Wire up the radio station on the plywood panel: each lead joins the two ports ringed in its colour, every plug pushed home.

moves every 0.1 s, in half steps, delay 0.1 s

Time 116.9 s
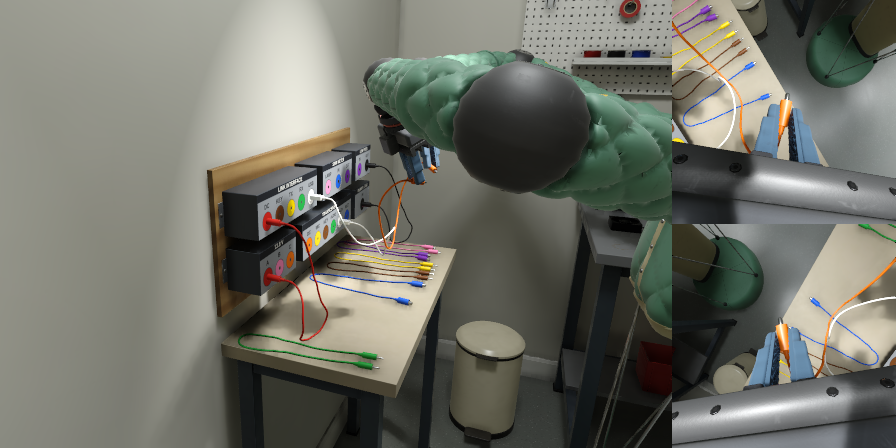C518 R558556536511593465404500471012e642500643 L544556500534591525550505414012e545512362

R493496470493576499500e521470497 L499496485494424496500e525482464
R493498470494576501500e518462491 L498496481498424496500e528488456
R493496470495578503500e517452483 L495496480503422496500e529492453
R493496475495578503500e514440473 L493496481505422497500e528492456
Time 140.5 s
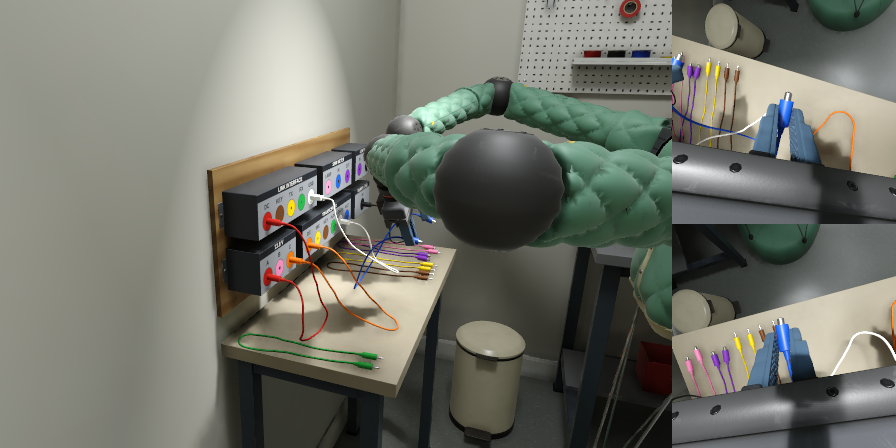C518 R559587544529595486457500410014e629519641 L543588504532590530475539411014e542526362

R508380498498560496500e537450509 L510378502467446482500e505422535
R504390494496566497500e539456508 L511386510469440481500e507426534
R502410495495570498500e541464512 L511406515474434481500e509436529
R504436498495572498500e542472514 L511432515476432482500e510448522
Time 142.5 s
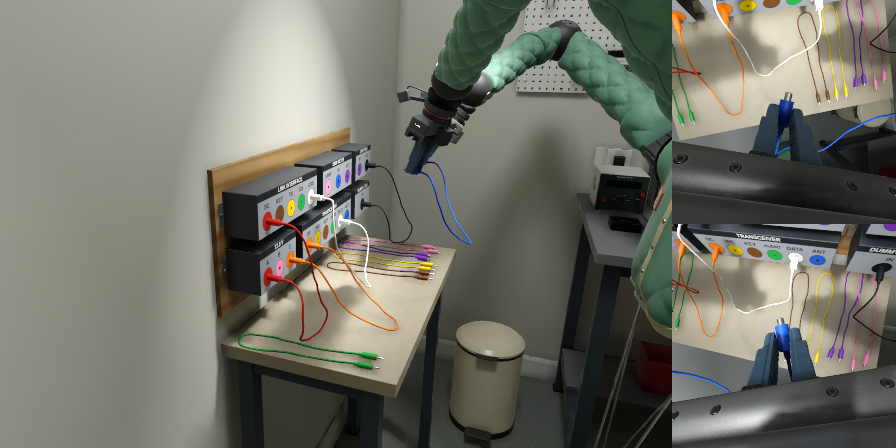C518 R553559563444583502504500600014e673479646 L543556520471592525564500577014e566459387

R440566542503550505500e403508468 L454490519497450499500
R433582532504528503500e402532480 L449492519500474500500e472520544
R432594525e409550490 L451494519500490500500e450550517
R431600523500504500500e415558493 L451494514e456546514
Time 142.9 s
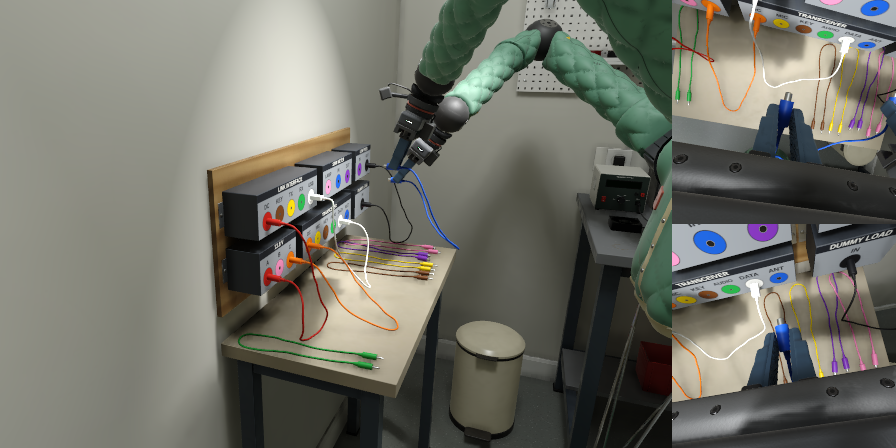C518 R542572571445581521535500594014e657478639 L534555525466593514538500593014e566454401

R436600524e423562496 L458496513e472530520
R442590523 L465502514e478522524
R454572519e446586512 L473522513e473526528
R468550513e464600528 L479540508e471530527
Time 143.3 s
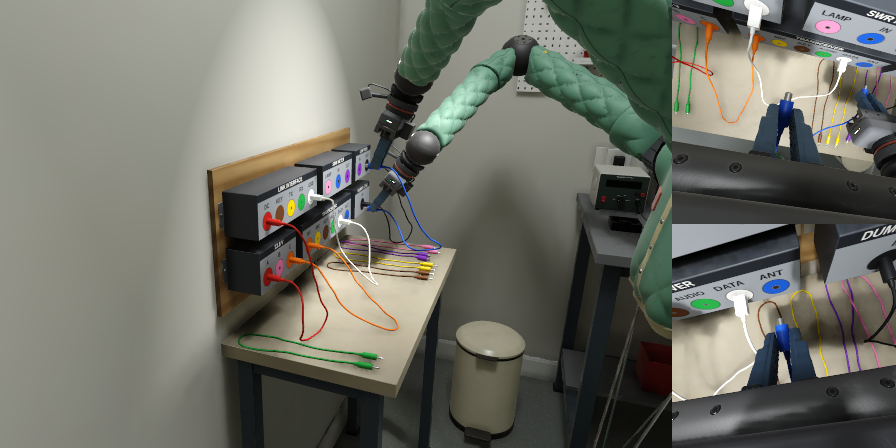C518 R525596577445581522537500593014e642490638 L523555528466593513536500593014e561460403

R483528506e479572521 L491530504
L500508500
hold
hold
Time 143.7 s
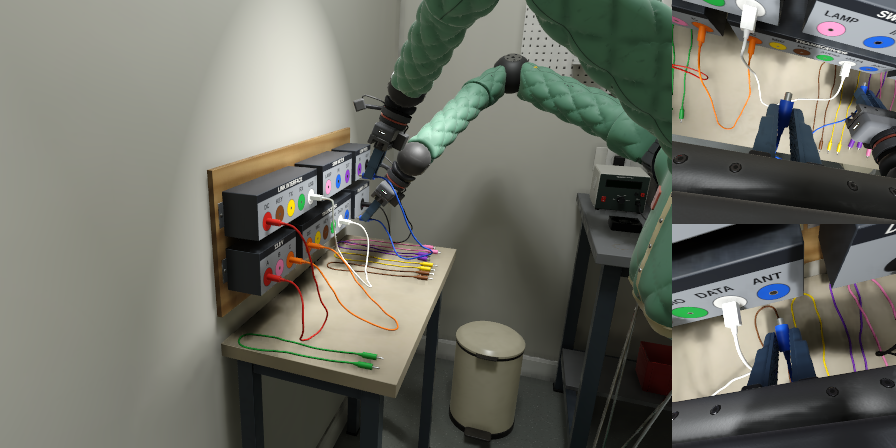C518 R522601579445581521537500593014e638502642 L521561530465593513536500593014e558462405

hold
L499498498
R499500498
R498500496 L498498496
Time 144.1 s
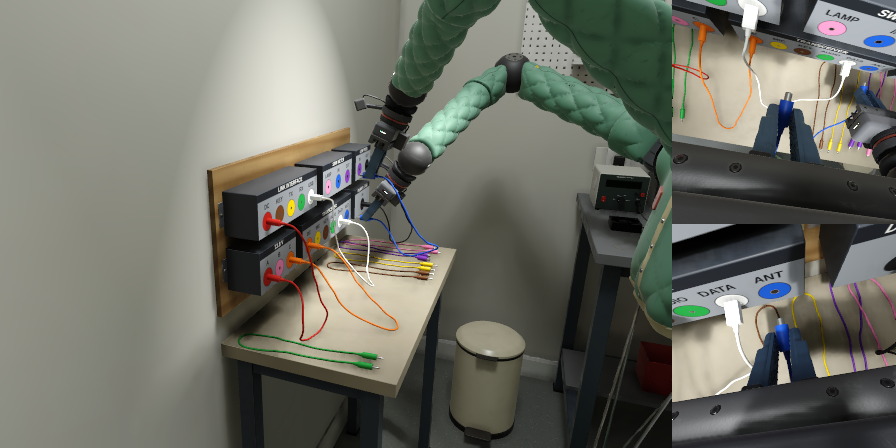C518 R522601578445581522536500593014e638502642 L521561529465593513536500593014e558463405

hold
hold
hold
hold
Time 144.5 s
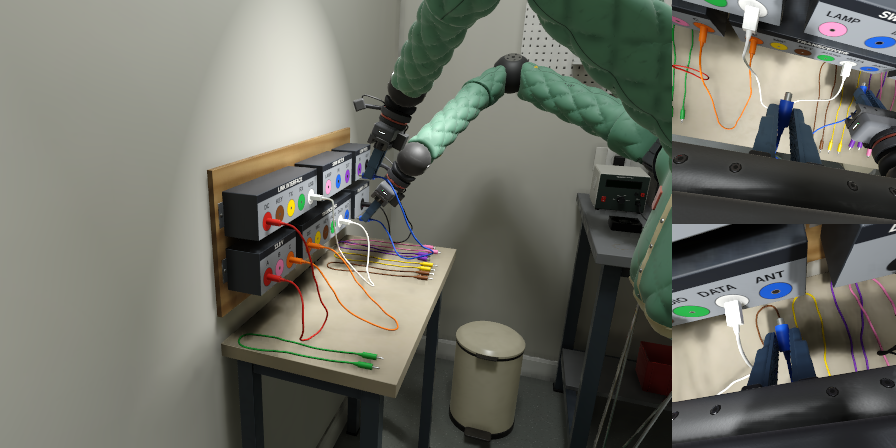C518 R522601578445581522536500593014e638502642 L520561529465593513536500593014e558463405

L501498497
hold
hold
R491496504e491526504
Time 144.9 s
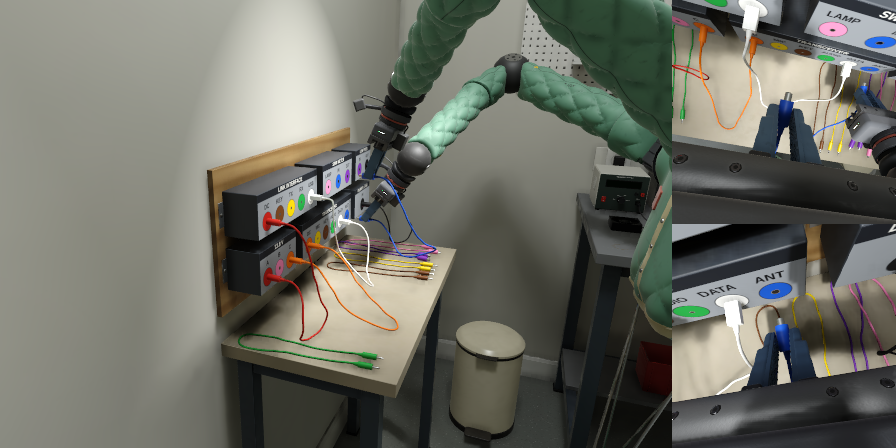C518 R522601578445581522536500593014e638502642 L520561529465593513536500593014e558463405

R480494509e490546511
R475496512e486540507
R476498509
R478498506
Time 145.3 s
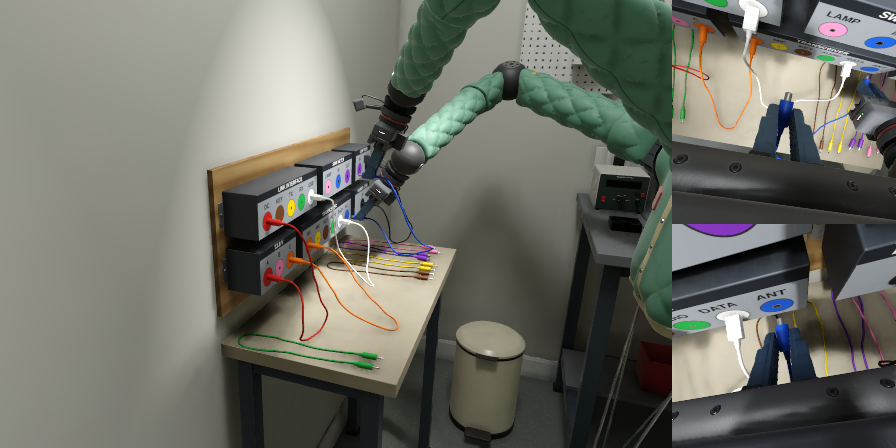C518 R517601580445581521536500593014e638508643 L520561529465593513536500593014e558463405

R484496503
R487496501
R489498505
R485498505
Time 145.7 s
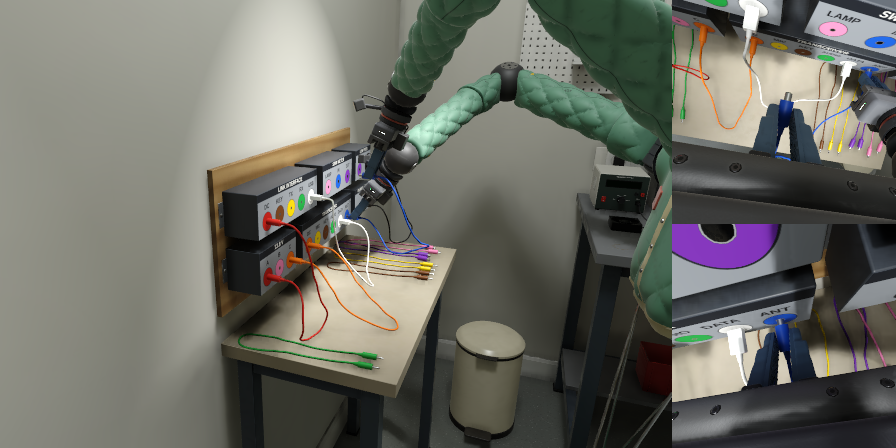C518 R514601581445581522537500593014e636509643 L520561529465593513536500593014e558463405

R481498507
R484498508
hold
R489498505502500504500
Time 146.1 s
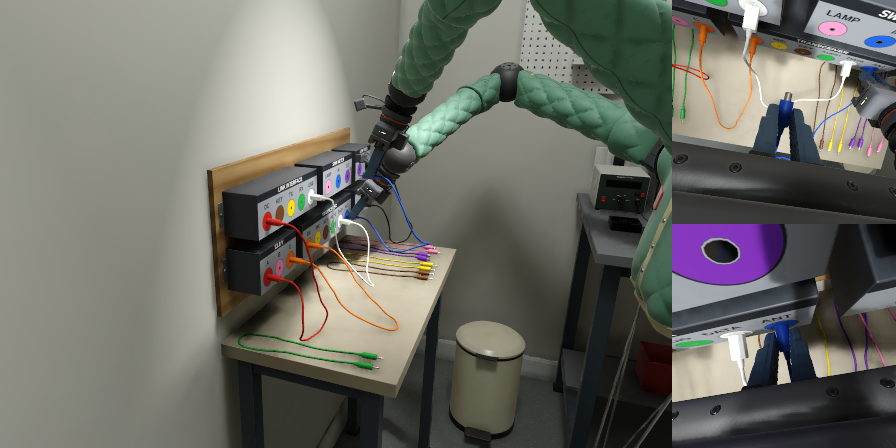C518 R512601582446581521536500593014e635509642 L520561529465593513536500593014e558463405

R491498504
hold
hold
R495498503
R500498500502500504511e491502495
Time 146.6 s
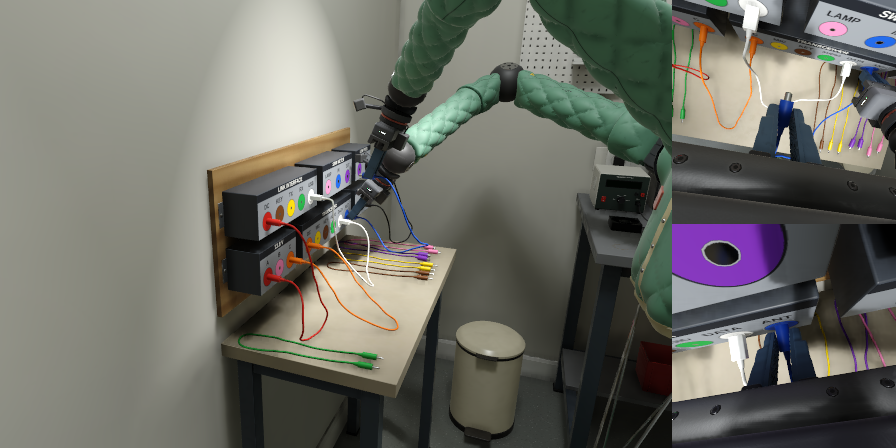C518 R512601582446581521536500593014e635509642 L520561529465593513536500593014e558463405

R502498499
L503496496
R502498499
hold
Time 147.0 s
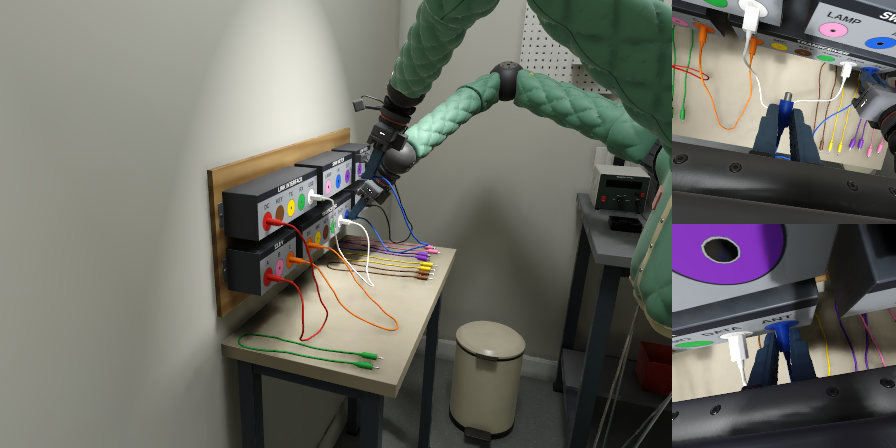C518 R512601582445581521536500593014e635508642 L520561529465593513536500593014e558463405

hold
hold
R513482494
R527460487
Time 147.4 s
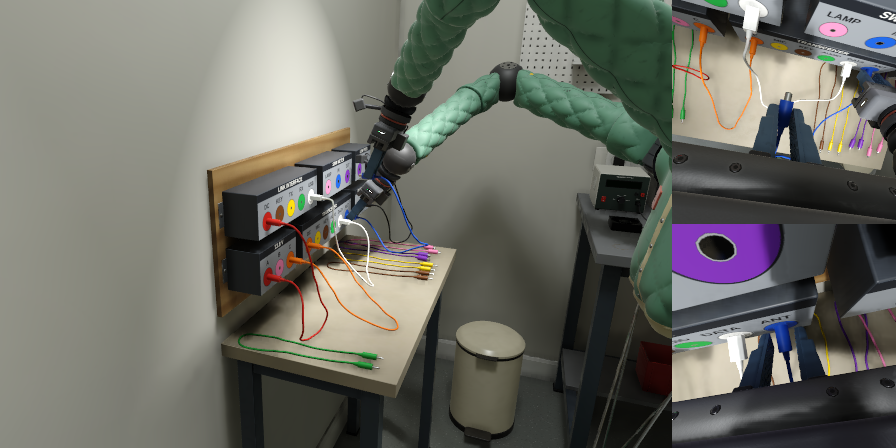C518 R512601582445581521536500593025e635508642 L520561529465593513536500593014e558463405

R542436480
R552422475e530464503
R559410475e536456501
R561408474e538458502
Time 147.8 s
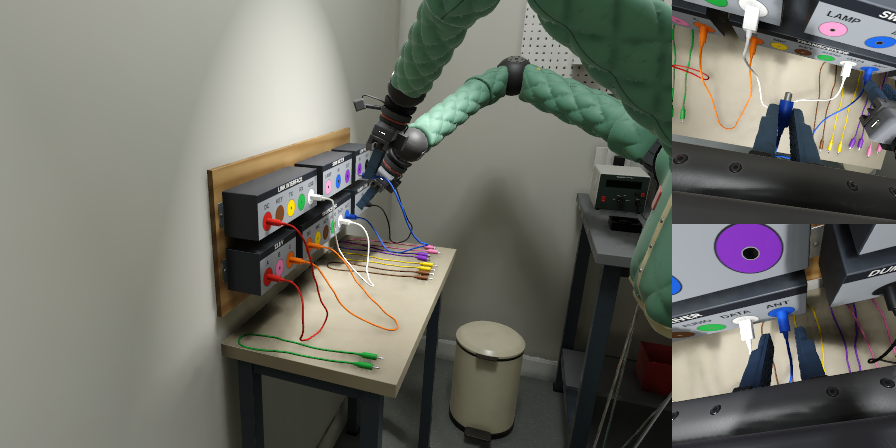C518 R520590579445580521536500593025e642502644 L520561529465593513536500593014e558463405

R560410476e539462504 L498498501
R563410479e544464504 L495500504
R565424502e558478515 L498500528
R571440537e579498531 L499502560
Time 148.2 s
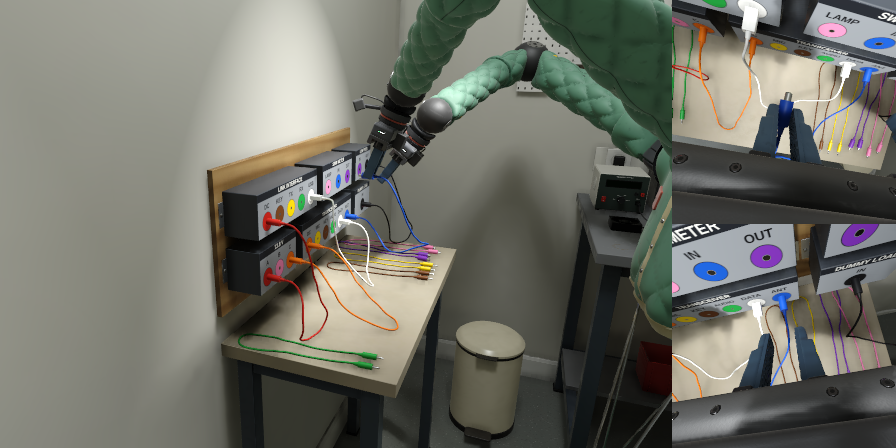C518 R532573575444580522536500593025e653492646 L520561529465593513536500593014e557463405

R573456565e594514540 L503504587501500502500
R572466579e599526542 L503510600
R569470571e595530537 L500516599
R563468554e581526526 L493522594
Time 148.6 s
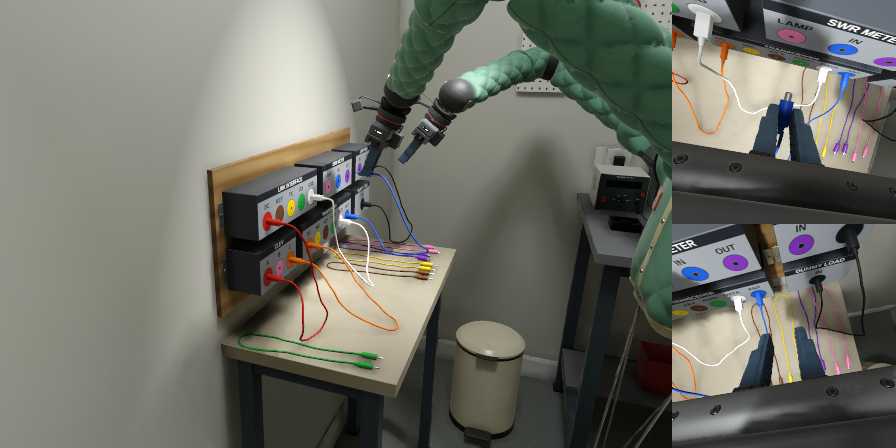C518 R549561587444580521536500593025e675494654 L519563546465593513536500593014e555464422

R548474526 L486534564
R529484504 L482544528
R512492492 L486534502
L494516496
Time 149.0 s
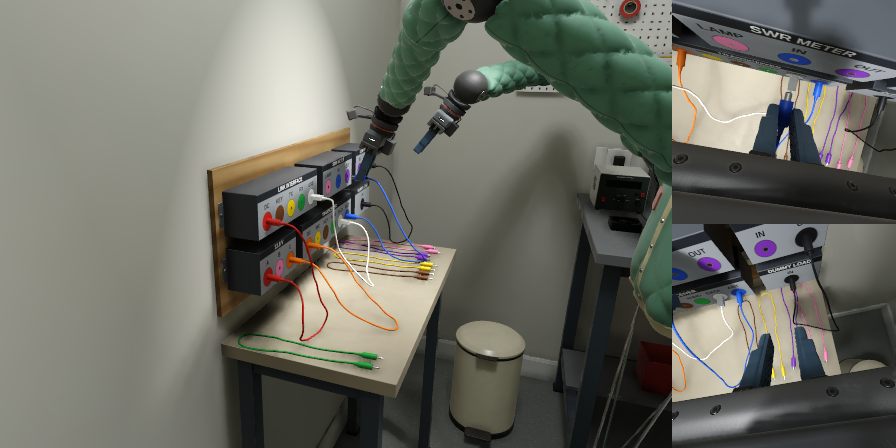C518 R559556595444580521536500593025e689497658 L517570561465593513536501593014e553470437

hold
hold
hold
hold
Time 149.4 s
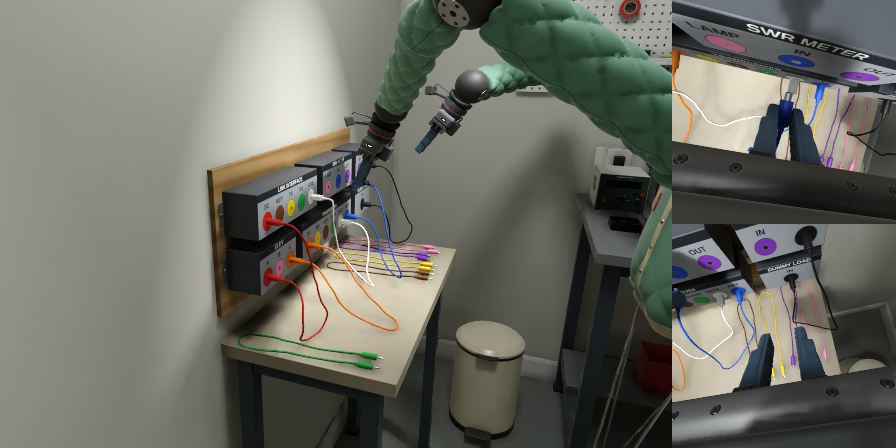C518 R559556594445581522536500593025e690498658 L516573562465593514536500593014e552471438

hold
R498496492 L499496494
hold
hold
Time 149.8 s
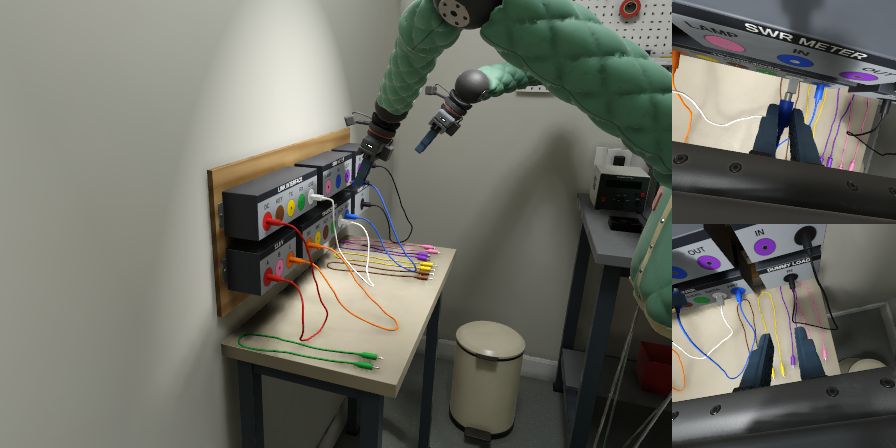C518 R559556594445581521536500593025e689497658 L516573562465593514536500593014e552471438

L503496496
hold
R501496497
L497498499
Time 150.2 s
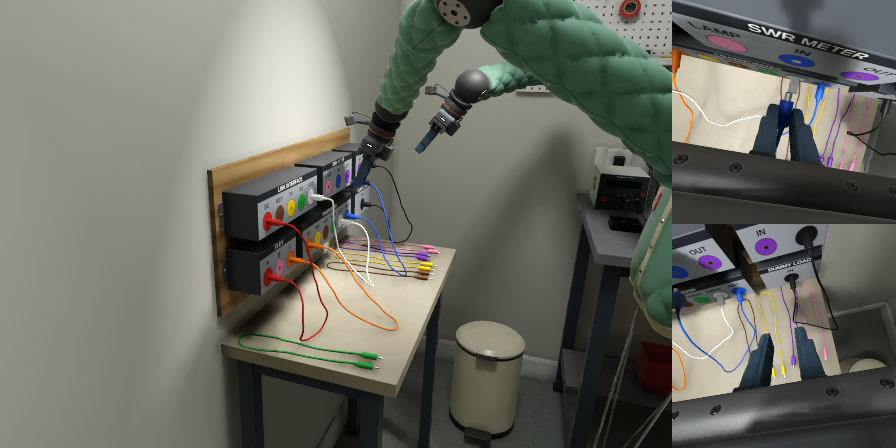C518 R559556594445581521536500593025e689497658 L516573561465593514536500593014e552471438

L486498504
L476498509
L473498508
L477498507
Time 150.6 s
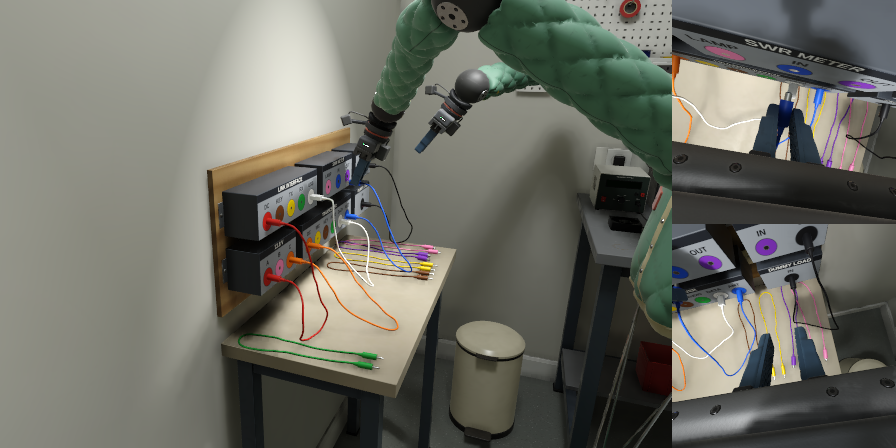C518 R559556594445581521536500593025e689497658 L513573563465593514536500593014e551473439

L483496506e491518522
L485496505e492516521
L486496504e491518519
L486496502
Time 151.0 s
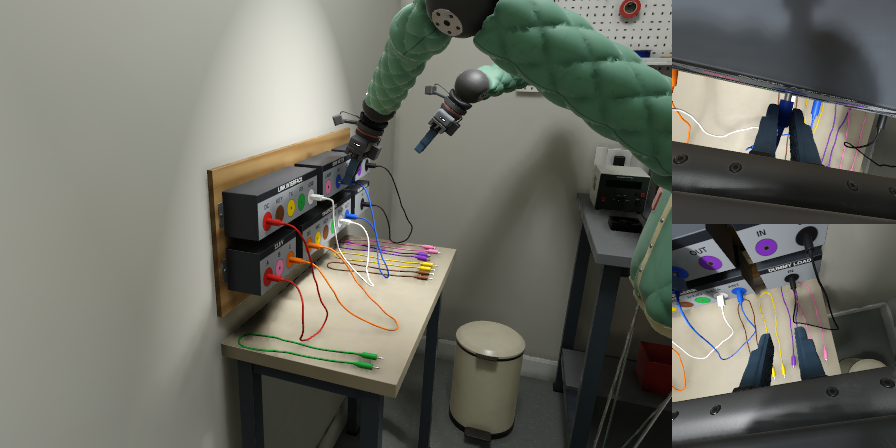C518 R559556594445581521536500593025e689497658 L508573565465593514536500593014e550474440

L484496503
L482496504
L482498504
hold
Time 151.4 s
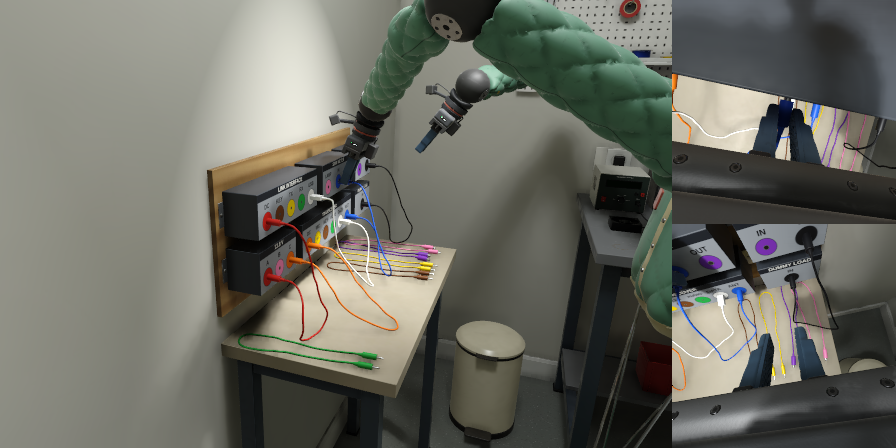C518 R559556594445580522536500593025e689497658 L507573565467593513537500593014e549476441

hold
hold
hold
hold
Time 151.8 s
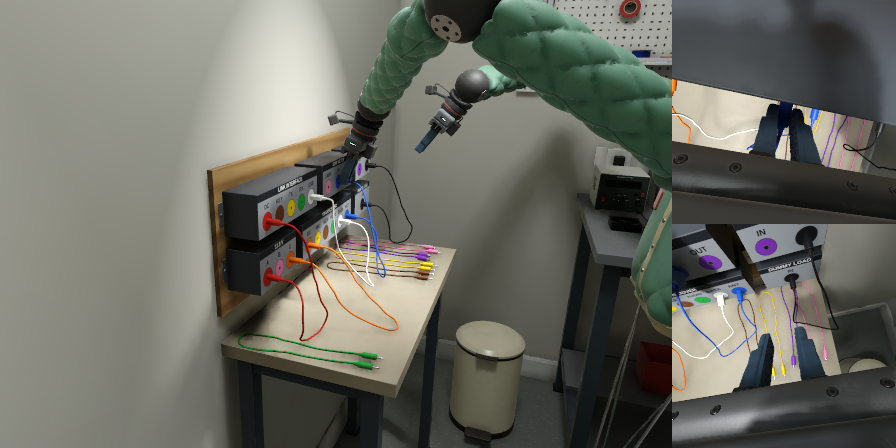C518 R559556594445581521536500593025e689497658 L506573565466593513536500593014e549476442

hold
hold
hold
L491498500
L496498497
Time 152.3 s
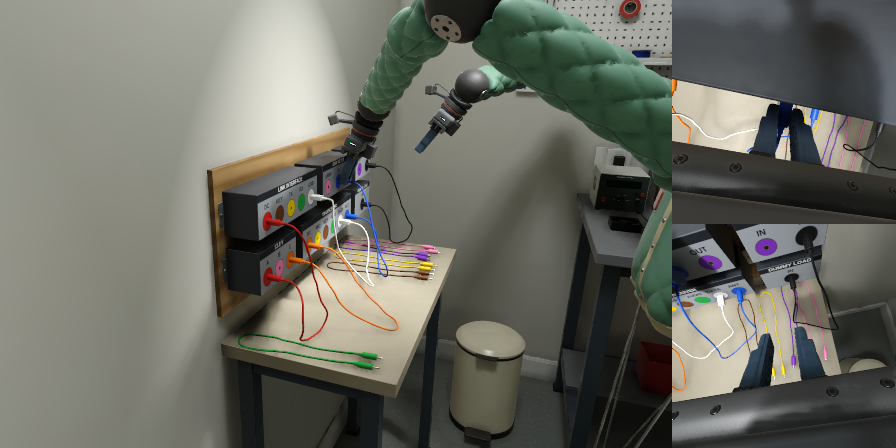C518 R559556594445581521536500593025e689497658 L506573565466593513536500593014e549476442

L501498497504500503511
L503498496
hold
L505494496
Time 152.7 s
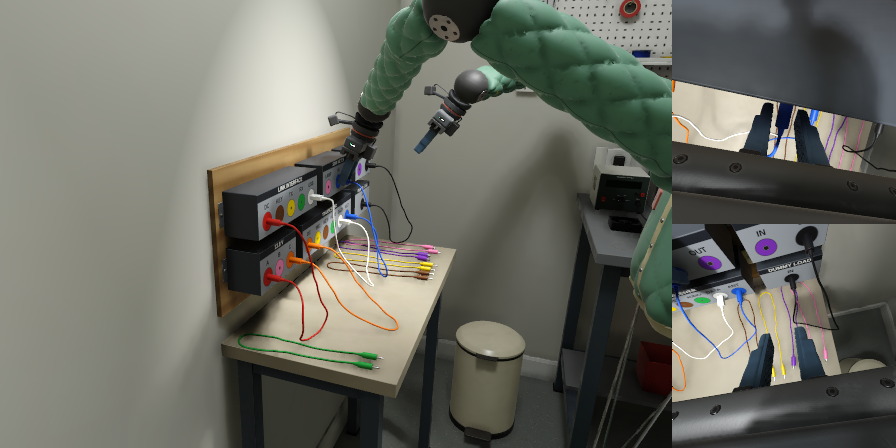C518 R559556594445581521536500593025e689497658 L506573565466593514536500593025e549476441

R506494495500498500500 L506488495
R522496490500488500500 L514466491
R538496482500476500500 L525442488500502500500
R561496476500456500500 L550434479500522500500
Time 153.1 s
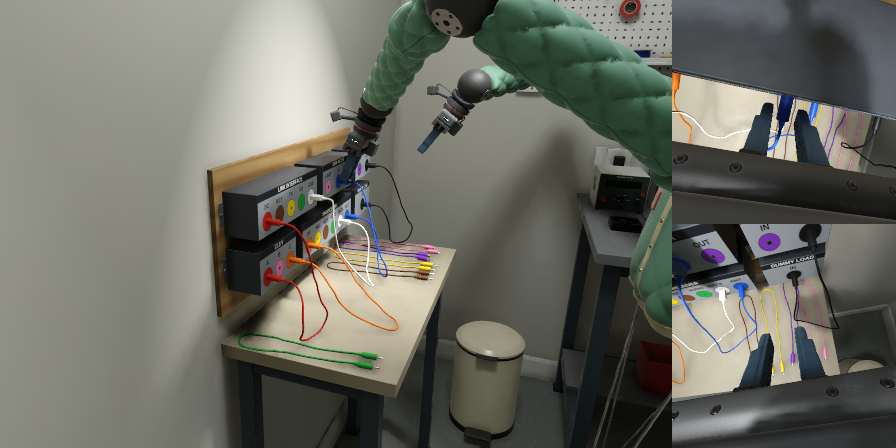C518 R562556593444581518530500595025e691498659 L508569565465593514537499593025e550474440

R576496469501438497500e586560524 L574440470500544500500e500490443
R577498471501428493500e584560518 L597456461500560500500e493500428
R569498472500424491500e569558514 L612474456499570498500e484516424
R559500479501422488500e552554511 L621486452499576498500e477530423
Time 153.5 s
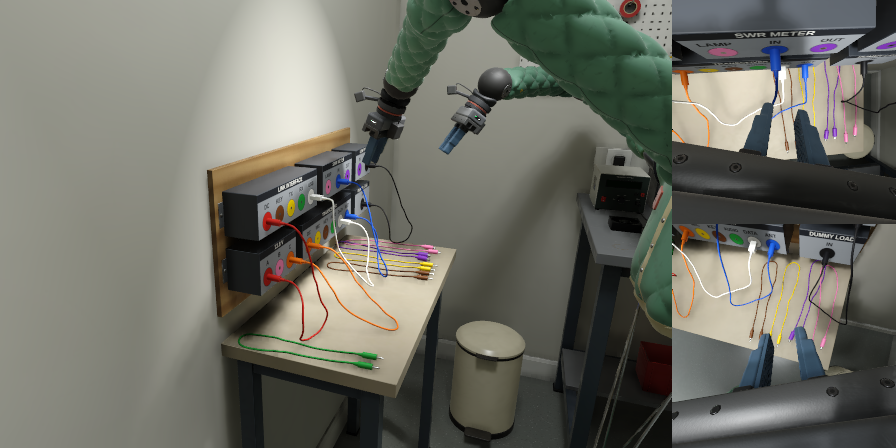C518 R577555588444582492485499599025e709509664 L526558558472593525566500575025e552469426

R550500485504422489500e530540508 L622492454499576498500e476538430
R546498489506422489500e511524504 L623494456499578498500e474546439
R542498491506422489500e493510503 L622494458499580498500e471552452
R539496493508420489500e477500502 L616496461499582498500e468558464
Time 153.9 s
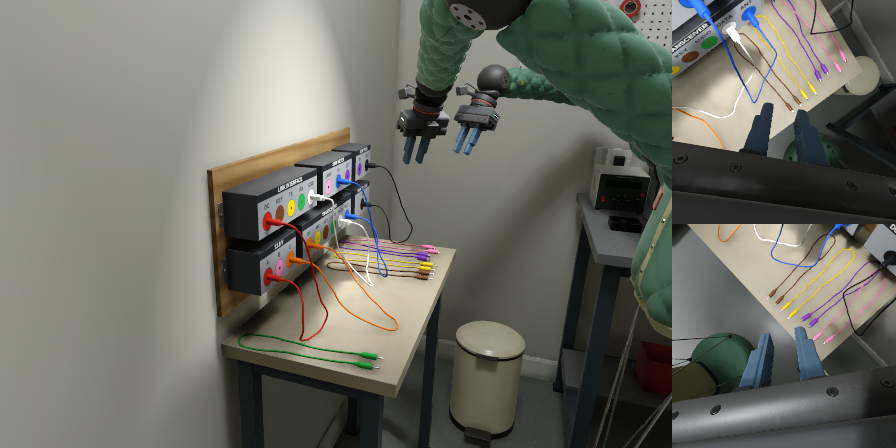C518 R588556586462587468433499575025e717518665 L552556550489593535596500527025e549474409

R533498495510422493500e465492501 L604498467499582498500e466562480
R528504498513422494500e458486500 L590508471497582499500
R521514501511424495500 L576518478497580499500
R514532502512424497500 L555540485497580499500
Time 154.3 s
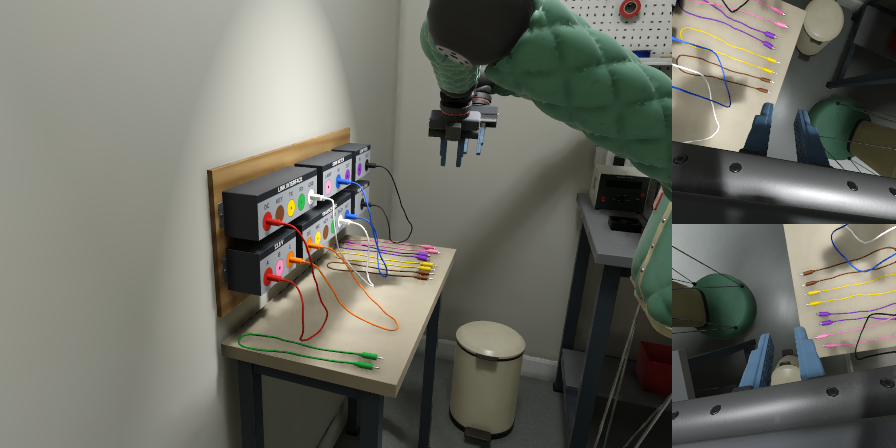C518 R595557585489591460403499526025e713517666 L573557544510593534595501468025e544484402

R511550504511426499510e445494500 L538562491497580499510
R507566506512426501500 L520584500497580499500
R505582506512424503521 L511600504496580502521e462598564
R501594506511428504500 L503612505496576506500e471584571
